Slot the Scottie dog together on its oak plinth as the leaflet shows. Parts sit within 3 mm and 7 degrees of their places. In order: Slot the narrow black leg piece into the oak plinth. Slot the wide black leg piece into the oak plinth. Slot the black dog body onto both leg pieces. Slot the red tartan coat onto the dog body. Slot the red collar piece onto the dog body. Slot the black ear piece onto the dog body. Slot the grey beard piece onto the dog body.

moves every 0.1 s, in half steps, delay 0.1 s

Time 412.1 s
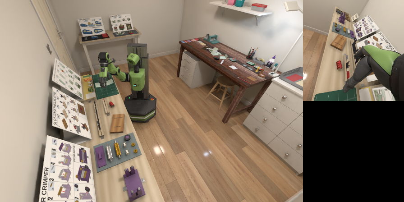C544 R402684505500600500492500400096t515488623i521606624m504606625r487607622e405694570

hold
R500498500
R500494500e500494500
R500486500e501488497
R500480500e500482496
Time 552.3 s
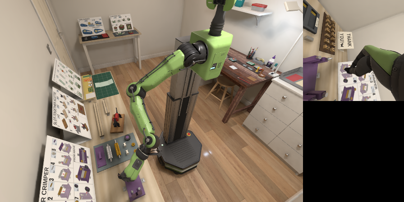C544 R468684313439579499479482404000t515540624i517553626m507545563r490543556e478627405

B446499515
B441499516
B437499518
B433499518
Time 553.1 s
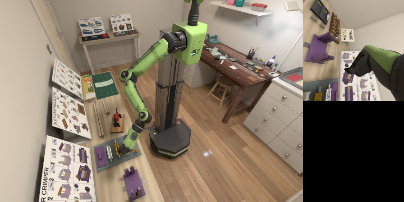C544 R461684349440580493489482402000t515540624i517553626m507545563r490543556e462627441

R502500499 B424498521
B425499520
B426499520
B428499520
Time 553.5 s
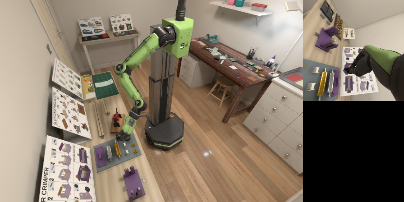C544 R455684370441580489495482402000t515540624i517553626m507545563r490543556e450627462

B430498521
B433499519
R500500500 B437499517
B441499516
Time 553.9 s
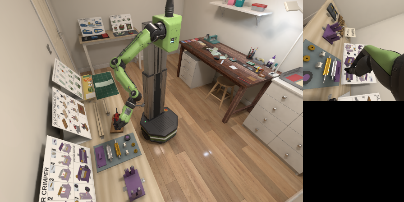C544 R449684387441580486500482402000t515540624i517553626m507545563r490543556e438627481

B447499516
B452499513
B457499511
B464499509
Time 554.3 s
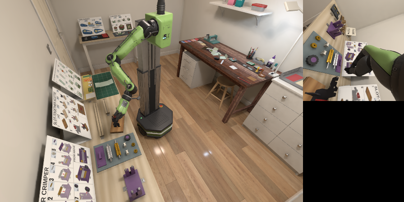C544 R442684405442580483505482402000t515540624i517553626m507545563r490543556e428626495

B471500507
B478500505
B484500505
B491500504
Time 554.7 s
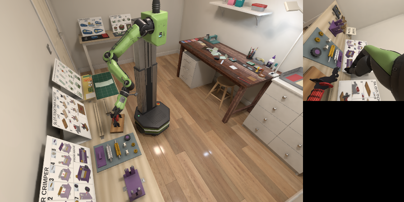C544 R437684413442580481507482402000t515540624i517553626m507545563r490543556e421626504

hold
hold
hold
R501484510499504504500 B500500500
